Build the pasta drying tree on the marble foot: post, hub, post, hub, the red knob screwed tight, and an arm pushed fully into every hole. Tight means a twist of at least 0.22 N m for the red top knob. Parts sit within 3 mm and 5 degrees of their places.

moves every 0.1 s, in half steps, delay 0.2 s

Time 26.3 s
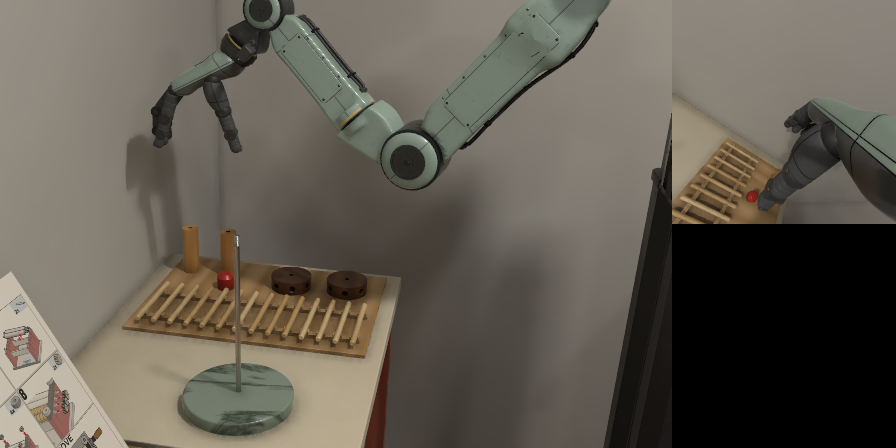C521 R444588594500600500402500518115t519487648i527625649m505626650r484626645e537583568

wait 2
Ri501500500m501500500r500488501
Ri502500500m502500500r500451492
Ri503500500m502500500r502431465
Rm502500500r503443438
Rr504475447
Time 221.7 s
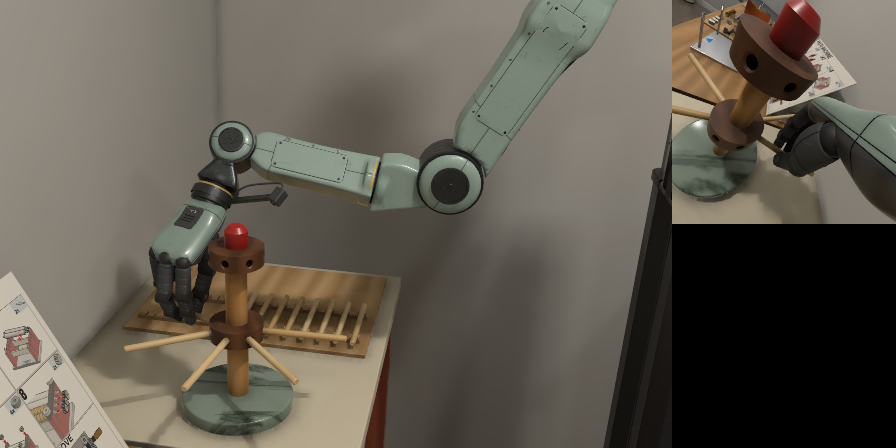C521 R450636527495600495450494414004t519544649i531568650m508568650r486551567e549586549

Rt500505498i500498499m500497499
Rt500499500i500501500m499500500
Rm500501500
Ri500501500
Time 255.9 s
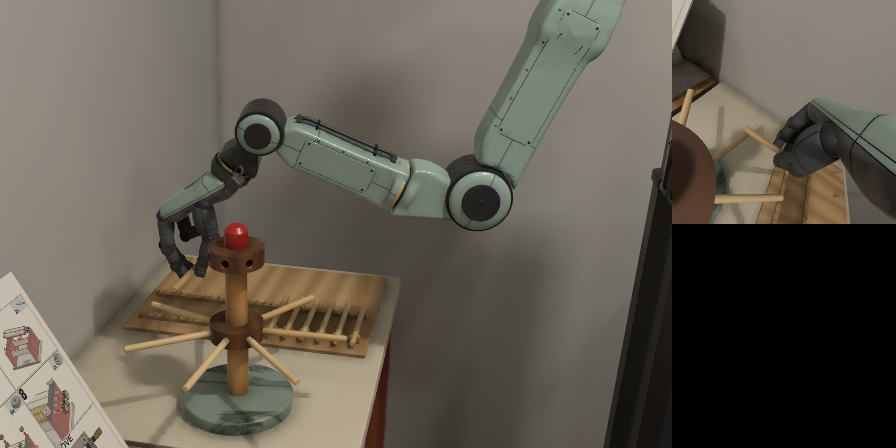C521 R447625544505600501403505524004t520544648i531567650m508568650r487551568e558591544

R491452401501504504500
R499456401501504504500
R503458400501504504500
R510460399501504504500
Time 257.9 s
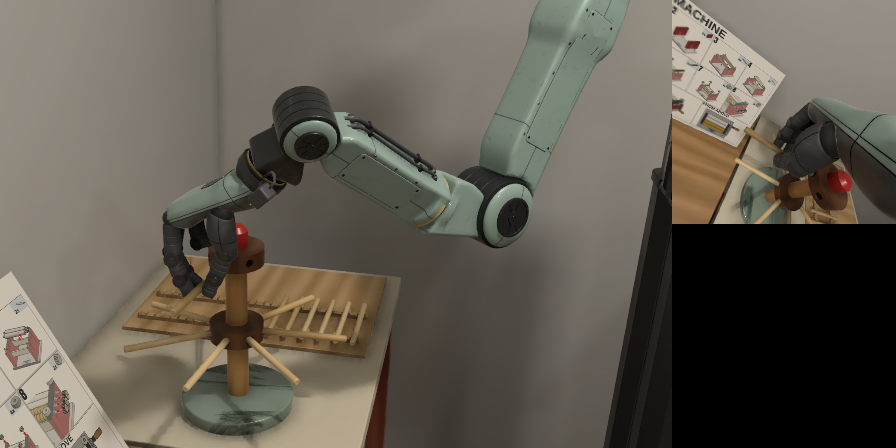C521 R461606489495600505405494531004t520544648i531567650m508568650r487551568e559589522

R507500524
R506500518
R503500511
R502502507
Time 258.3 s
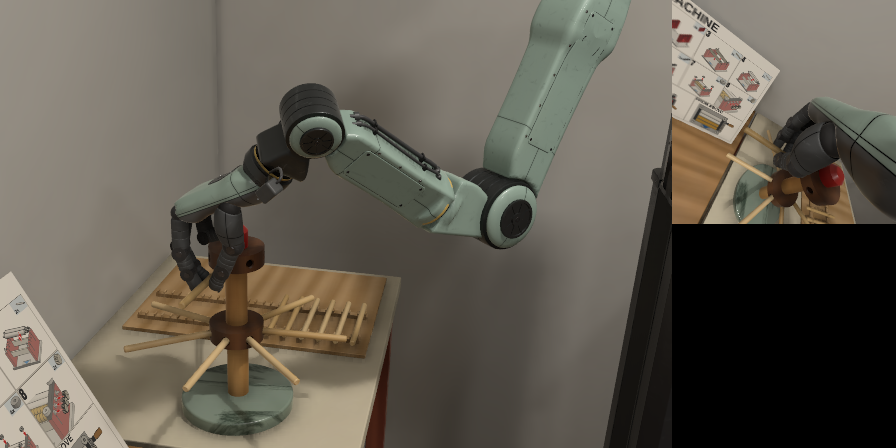C521 R463606494495600505405494531004t520544648i531567650m508568650r487551568e561590525

hold
hold
Rt501509497i499494498m500496498
Rt501500500i500499500m500499500
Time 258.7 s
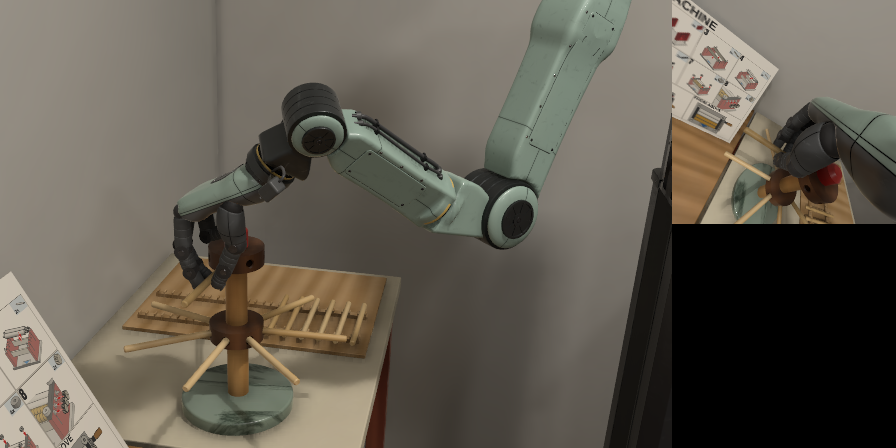C521 R463606495495600505405494531004t520544648i531567650m508568650r487551568e562590525

Rt500499500i500501500m500501500
hold
Ri500501500m500501500
Rt500500499i500501500m500501500
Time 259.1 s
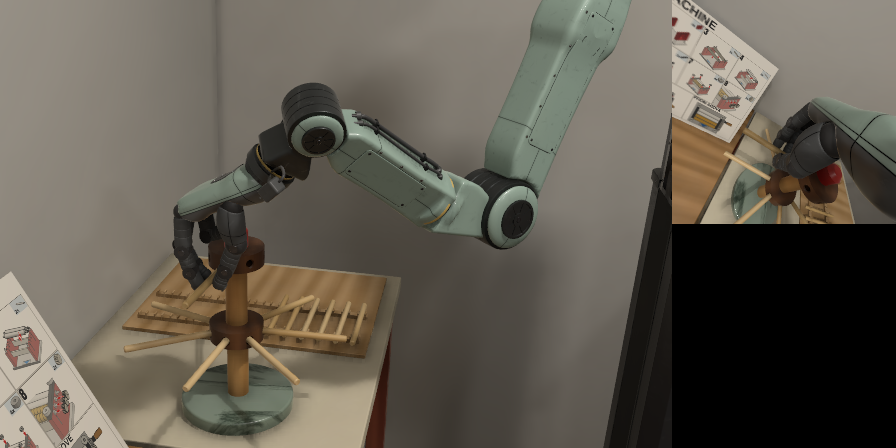C521 R463606495495600505405494531008t520542649i531569650m508570650r487551568e562590525

Rt500496500i500506500m500505500r500500501
Rt500494500r500498505
Rt500496501r500497507
Rt500499500r500498507
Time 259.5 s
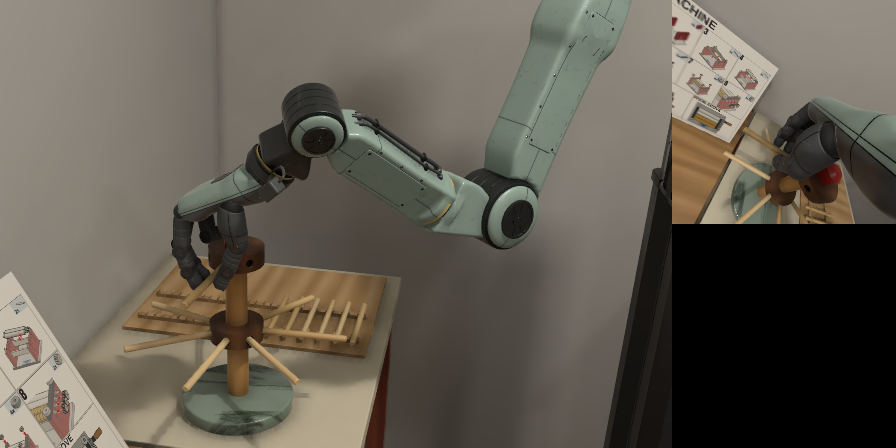C521 R463606495495600505405494531016t520539649i531574650m508574650r487550570e562590525

Rr500500506
hold
Rr500500503
hold
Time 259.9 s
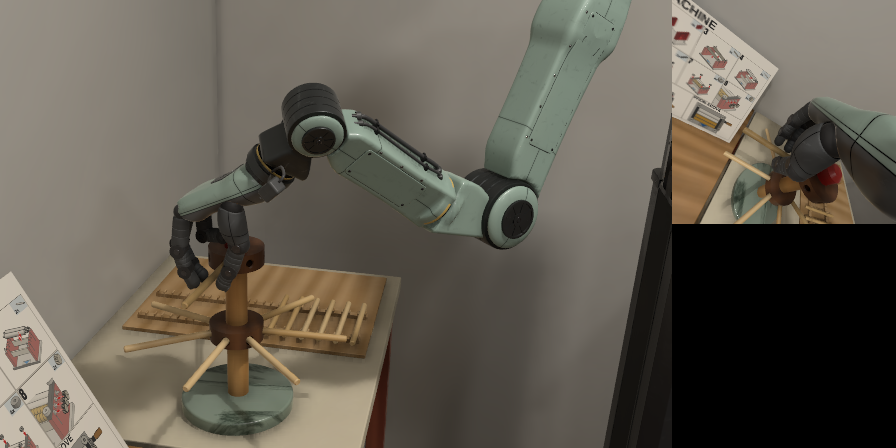C521 R463606495495600505405494531018t520538649i531575650m508575650r487548578e562590525

Rr500500501
R500488500t500501500i499498500m500499500
R500468502t500505499i499496499m500497499r500500498
R487456520t500501500i500498500m500499500r500501500
R466458547499498498500r500500501
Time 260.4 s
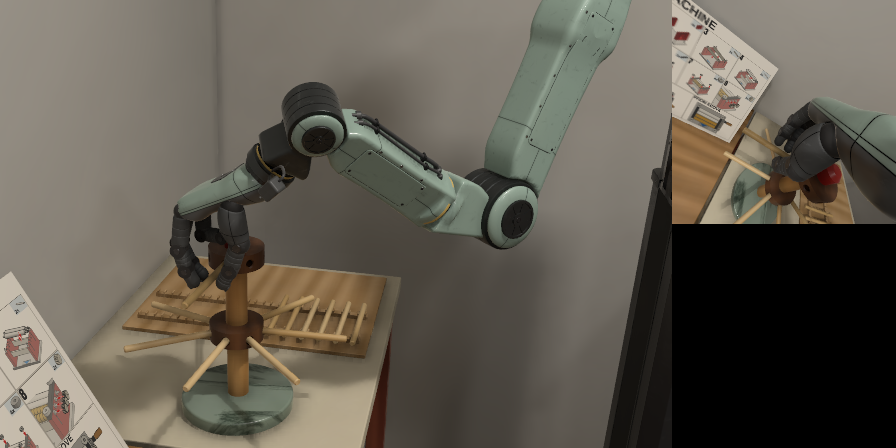C521 R463604495495600505405494531017t520538649i531574650m508574650r487548580e561590524

R454470573497496495500i500501500r500500501
R451482591497496495500
R462498600497498495500
R472512600498496493500
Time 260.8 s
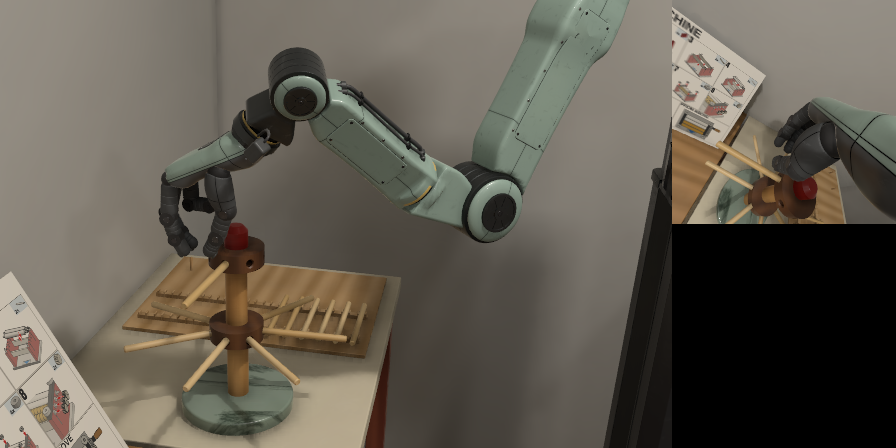C521 R456596507497600504405496530015t520539649i531573650m508573650r487548580e553587528

R483526597498496493500
R496538596498496493500
R507550592497494495500
R514556588497494495500
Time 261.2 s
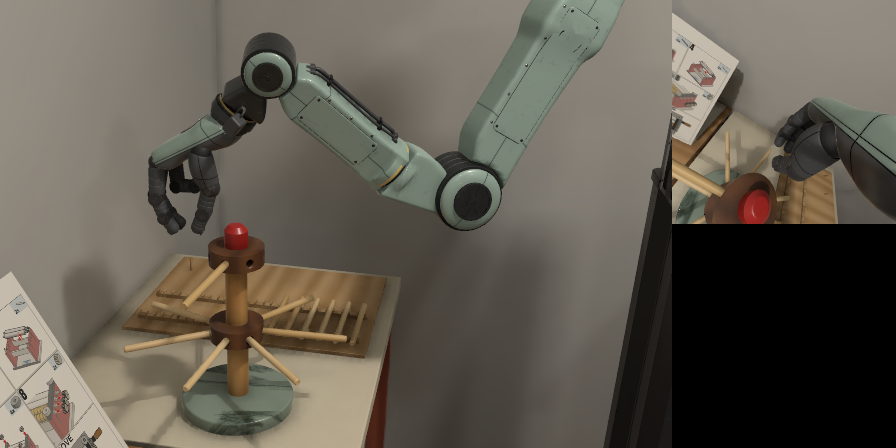C521 R450600528503600501404502527015t520539649i531573650m508573650r487548580e551588538

R524562582499496496500
R531566575499496496500
R537570570499496498500
R539572567500496500500
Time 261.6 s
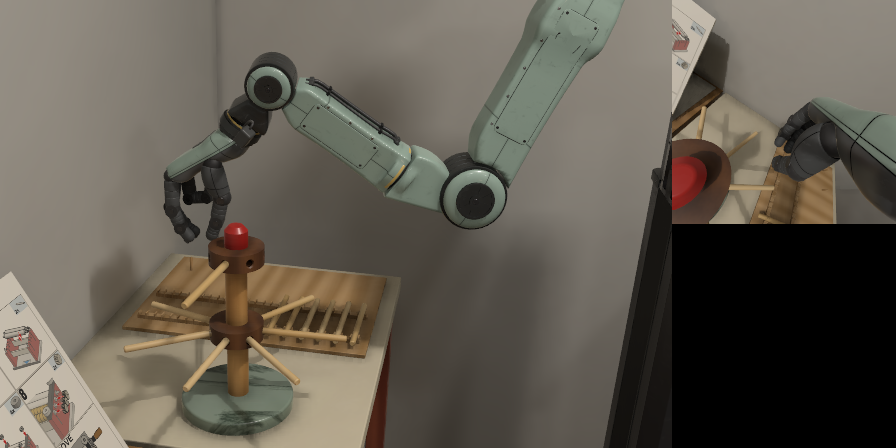C521 R454613547507600499403507523015t520539649i531573650m508573650r487548580e559591545

R543574562
R546574558500498500500
R548574557500498502500
R550574555
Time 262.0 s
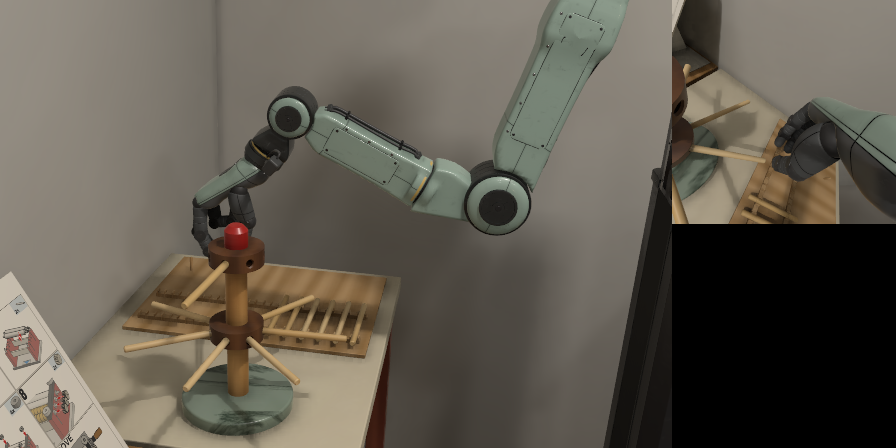C521 R463629561508600499402508520015t520539649i531573650m508573650r487548580e572595548

R553574554
R551574551501498502500
R543566545
R531552534500500500500
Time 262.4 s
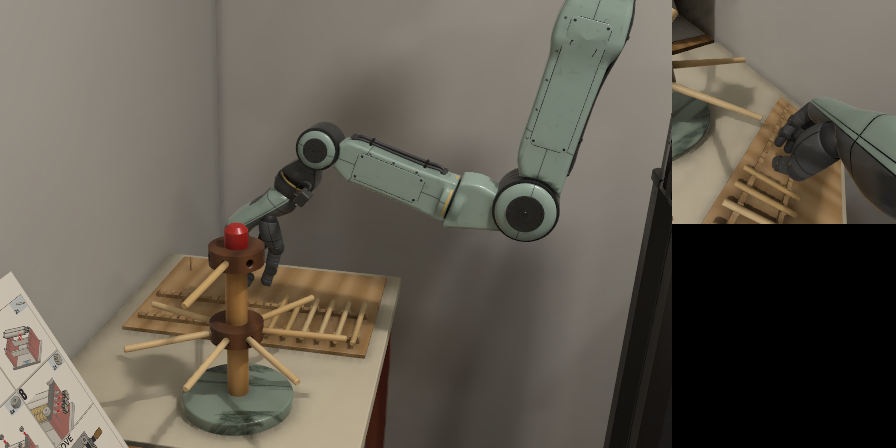C521 R473643572507600498402507519015t520539649i531573650m508573650r487548580e581597548

R518532521
hold
hold
hold
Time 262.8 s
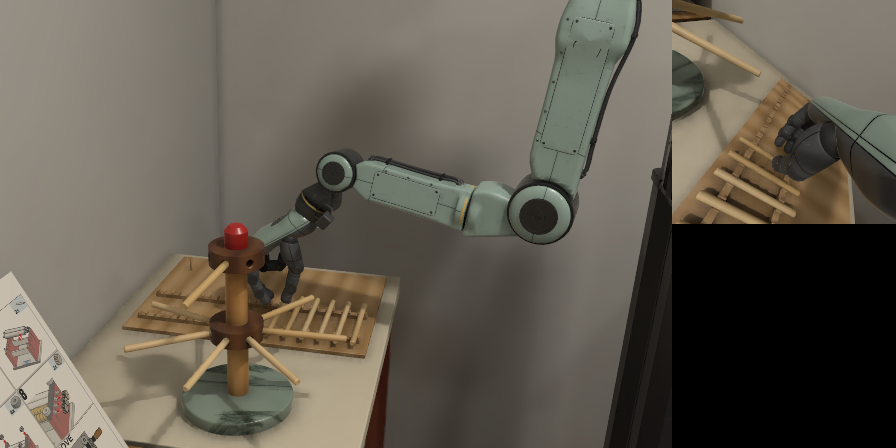C521 R480655580507600498402507518015t520539649i531573650m508573650r487548580e586597548

hold
R500516500
R500534500500498500500
R500536500
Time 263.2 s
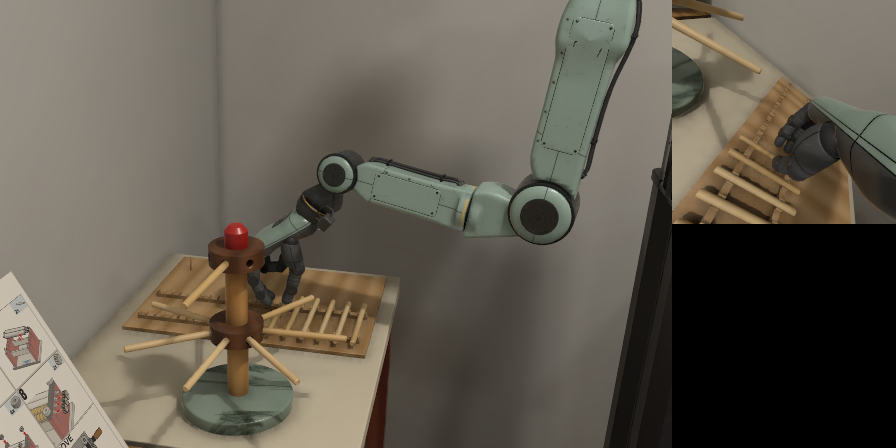C521 R480655580507600499402507518015t520539649i531573650m508573650r487548580e586597548

R500528500
hold
hold
R502502500
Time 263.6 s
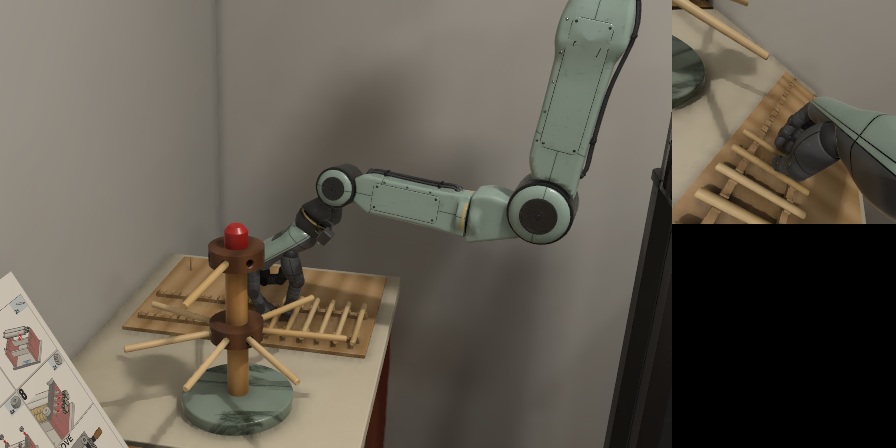C521 R480662580507600499402507517014t520540648i531573650m508573650r487548580e586597548

hold
Rt499498501
Rt499499501i500499500m500498500
Rt500503500i500495500m500495500
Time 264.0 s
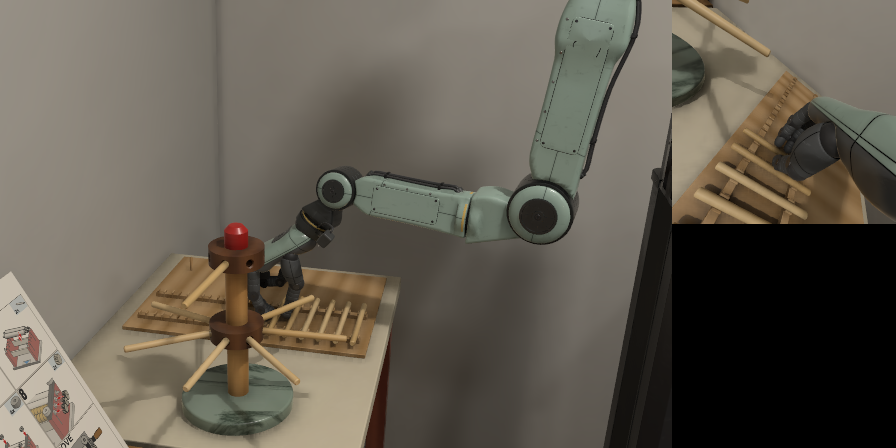C521 R480662580507600499402507517014t520541648i531573650m508573650r487548580e586597548

Rt500505500m500494500
Ri500495500m500494500
Rt500501500i500499500m500499499
Rt500507497i499496498m500496497r500500498
Rt501515495i499493497m500493496r500500496
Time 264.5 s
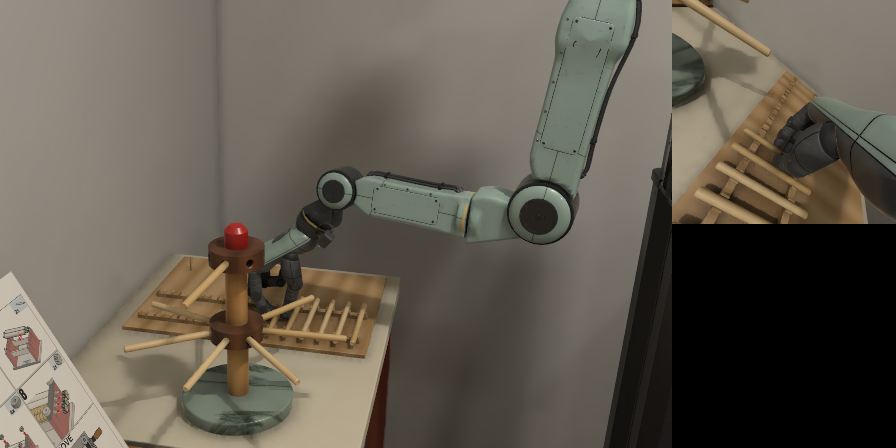C521 R480662580507600499402507517007t520543649i531569650m508569651r487548580e586597548

Rt502519493i498491497m500491496
Rr500500496
Rm499491496r500500497
R500498500r500500497
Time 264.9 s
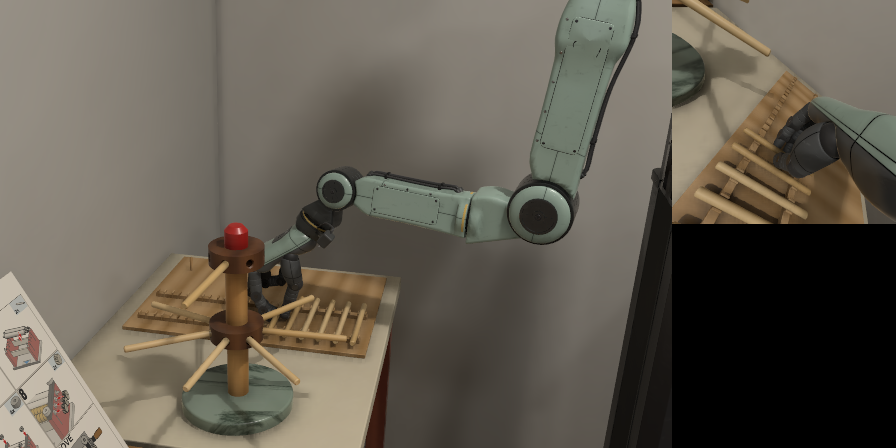C521 R480663580507600499402507517005t520544648i531568650m509568650r487548576e586597548

R500486500r500501497
R500472500
R498468500i499490496r500501497
R500472500
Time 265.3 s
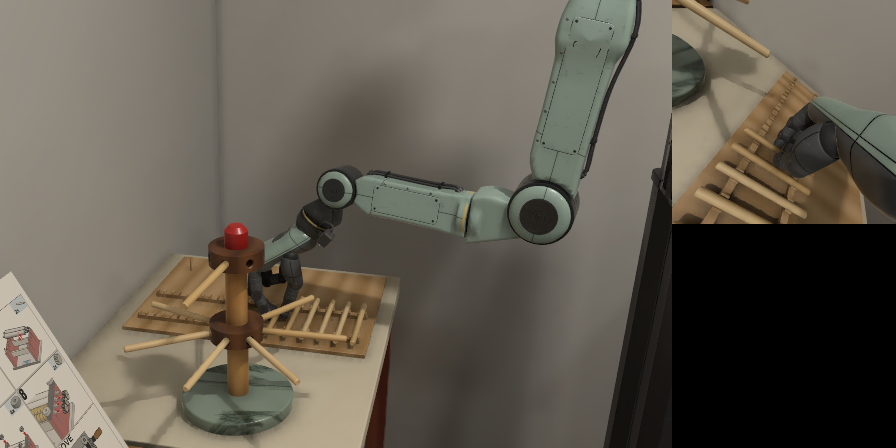C521 R480661580507600499402507517005t520545648i530568650m508568650r487549572e586597548

R500482500r500501497
hold
hold
Ri498492497r500501499
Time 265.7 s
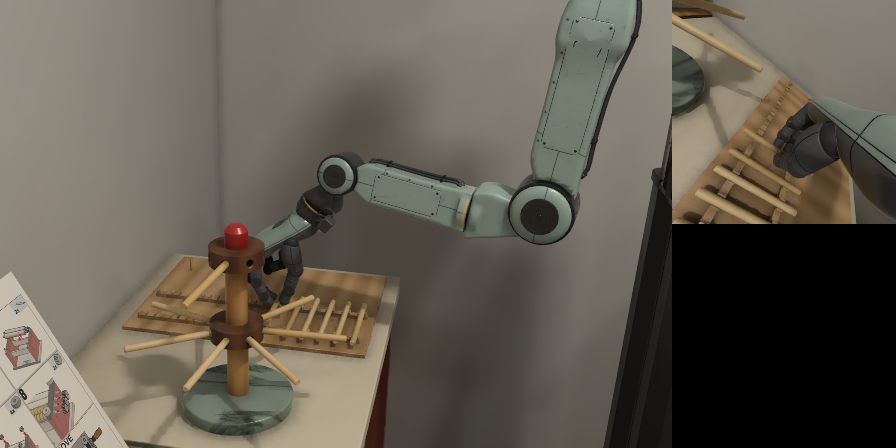C521 R480656580507600499402507517005t520544648i531568650m508568650r487550568e586597548

R499496498
R498478489500496500500
R499458477502492500500
R506440458500488502500
